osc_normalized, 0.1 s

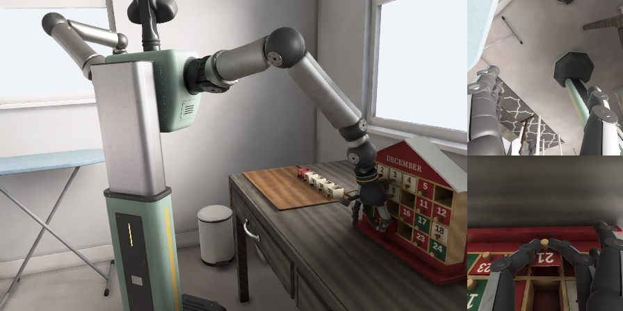R 15 -773 851, 13 -23 -96, 77 64 -5, 7, tips 0 -14 145, 23 78 145, 0 11 147, -23 78 145. L 359 430 1197, 0 0 -100, 0 -100 0, 126, tips 0 76 145, 23 -74 147, 0 -74 147, -23 -74 147. Base. Camera -940 -756 1303, 88 41 -24, 41 -91 -5

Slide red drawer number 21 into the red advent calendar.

[0.001, -0.003, 0.001, -0.008, -0.013, 0.001, 1.00, 0.000, -0.012, 0.006, 0.000, 0.000, 0.000, 0.000, 0.020, 0.008, 0.000, 0.000, 0.000, 0.000, 0.000, 0.000, 0.000, 0.000, 0.000, -1.00, 0.000, 0.000, 0.000, 0.000, 0.000, 0.000, 0.000, 0.000, 0.000, 0.000, 0.000, 0.000, 0.000, 0.000, 0.000]
